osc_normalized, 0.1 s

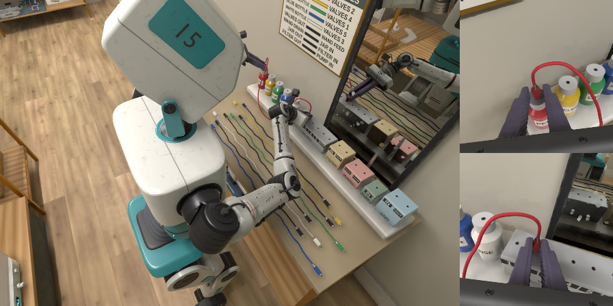R 677 130 123, 81 17 -56, 21 -98 0, 13. L 680 495 162, 77 -27 -58, -33 -94 0, 24. Base. Camera -32 -473 942, 29 55 -78, 88 -48 -1

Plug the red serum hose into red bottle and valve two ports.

[0.000, 0.000, 0.000, 0.000, 0.000, 0.000, 0.56, 0.000, 0.000, 0.000, 0.000, 0.000, 0.000, 0.63, 0.000, 0.000, 0.000]
